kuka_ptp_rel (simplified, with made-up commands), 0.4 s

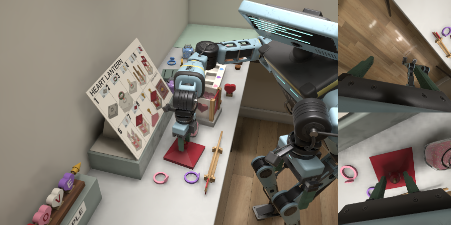R joints 126 4 -96 68 -85 87 -78, 576 16 59, 0 0 -100, -63 -78 0, 46. L joints 21 115 31 105 119 -99 26, 418 436 268, 0 0 -100, 0 -100 0, 110. Torso joints 314. Base. Camera 803 856 889, -16 -77 -61, -97 22 -3

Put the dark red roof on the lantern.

R: PTP_REL {A1 -0.41, A2 0.00, A3 -0.22, A4 0.00, A5 -0.28, A6 -0.40, A7 0.00}
